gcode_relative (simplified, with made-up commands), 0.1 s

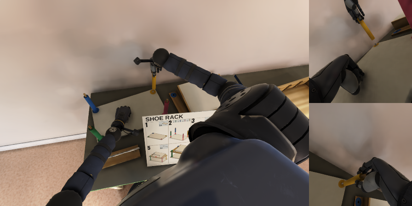R 552 -416 201, 3 0 -100, 84 -54 2, 16, tips 15 31 124, 21 62 125, 4 63 125, -13 58 122, -27 59 110. L 519 -194 29, 33 -37 -87, -59 64 -49, 0, tips 21 -44 80, 17 -48 125, 6 -43 74, -10 -40 66, -22 -38 60. Base. Head -40 56. Camera 102 -43 766, 42 -36 -83, -64 -77 0

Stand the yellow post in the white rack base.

T1 G91 G1 X0.6 Y0.4 Z-7.8 A0.0 B0.0 C0.0 S1.2
T1 M100 (thumb) 0.1 1.1 -0.7
T1 M100 (index) -0.1 -1.0 0.0
T1 M100 (middle) -0.1 -1.0 0.0
